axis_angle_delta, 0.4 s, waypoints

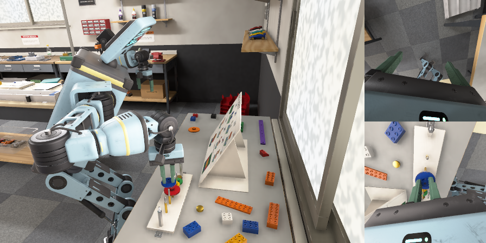R 269 -507 115, 1 0 -100, -98 17 -1, 18. L 332 400 182, 0 0 -100, 55 -83 0, 110. Base. Camera 145 -1200 638, 23 88 -41, 96 -28 -5

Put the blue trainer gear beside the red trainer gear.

right position: -0.3 -0.7 -1.1; rotation: 0.20 0.42 0.89 0.1; gripper: 0.9
left position: 0.0 0.0 0.0
base: 0.0 0.0 0.0
